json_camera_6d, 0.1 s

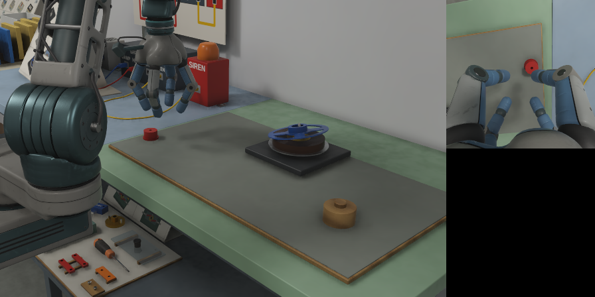R -133 -98 1190, 0 92 38, 21 -37 90, 59, tips 0 -39 157, 38 0 157, 0 39 158, -38 0 157. Base. Camera 1308, 0 -92 -38
{"arm": {"position": [-0.133, -0.098, 1.190], "rotation": [-0.978, -0.080, 0.193, 0.209, -0.374, 0.904], "gripper": 0.059, "thumb": [0.000, -0.039, 0.157], "index": [0.038, 0.000, 0.157], "middle": [0.000, 0.039, 0.158], "ring": [-0.038, 0.000, 0.157]}, "base": [0.000, 0.000, 0.000]}

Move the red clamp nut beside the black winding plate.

{"arm": {"position": [-0.163, -0.078, 1.208], "rotation": [-0.994, 0.043, -0.103, -0.112, -0.381, 0.918], "gripper": 0.059, "thumb": [0.000, -0.039, 0.157], "index": [0.039, 0.000, 0.157], "middle": [0.000, 0.039, 0.158], "ring": [-0.038, 0.000, 0.157]}, "base": [0.000, 0.000, 0.000]}
